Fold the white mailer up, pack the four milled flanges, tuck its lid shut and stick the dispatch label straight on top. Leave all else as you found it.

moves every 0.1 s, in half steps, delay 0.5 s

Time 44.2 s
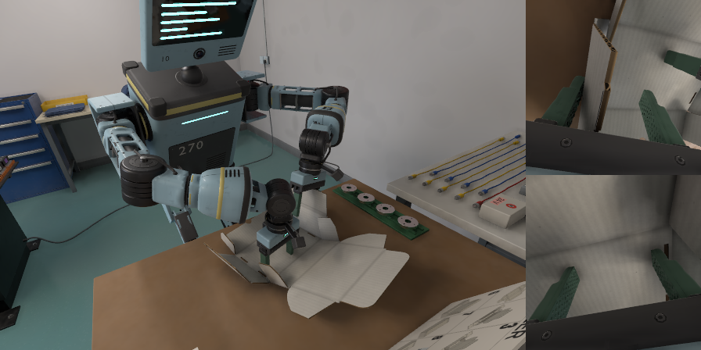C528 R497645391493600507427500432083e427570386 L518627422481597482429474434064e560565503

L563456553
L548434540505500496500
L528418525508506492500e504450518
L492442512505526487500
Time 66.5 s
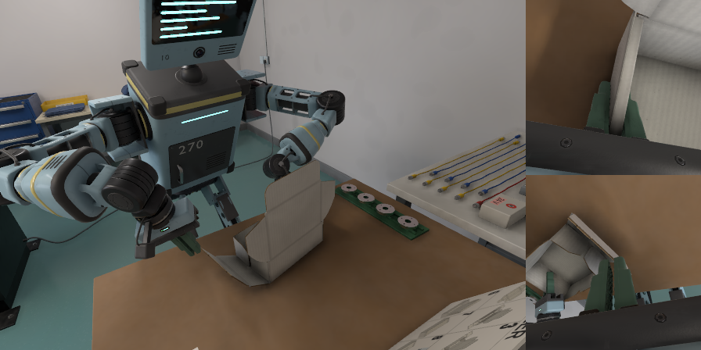C528 R452608364528592526408533481004e365556374 L522642420538583459427500432009e554567492

hold
hold
hold
R542538536496500506495e532506493
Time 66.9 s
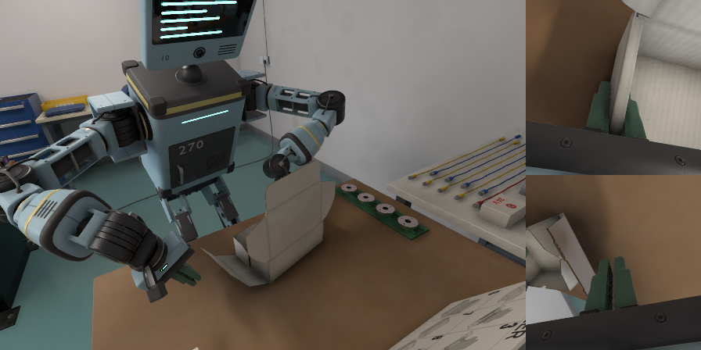C528 R451624359537586534430550449004e363566375 L522642420538583459427500432009e554568492

R581568569491500510500e562514488
R578560568493500510500
R552532543
R528504525503500497500
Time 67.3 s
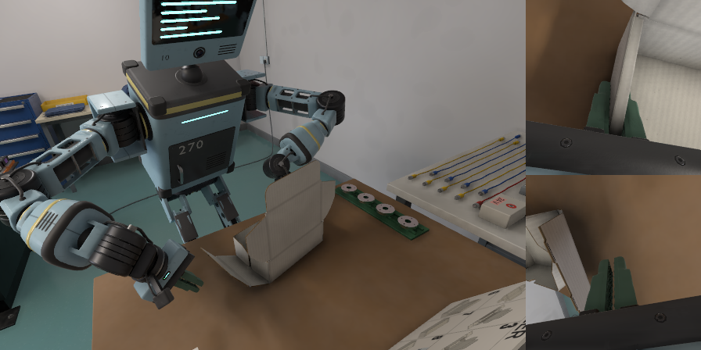C528 R451627359539585535437553443004e363569375 L522642420538583459427500432009e554568492

R517484514507500490512
R515474509511500486500
R516476512513500485536
R521470517516500482500
